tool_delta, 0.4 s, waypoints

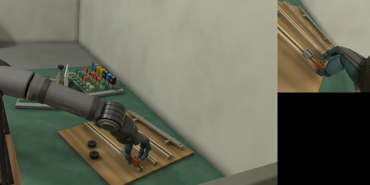R 50 546 766, 3 100 4, 77 -5 64, 29, tips 13 18 105, 20 60 106, 6 60 105. Base. Camera 590, 4 39 92, 99 -11 0

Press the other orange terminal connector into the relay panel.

R500500502500500500490t500506500i500493500m499496501 B500500500
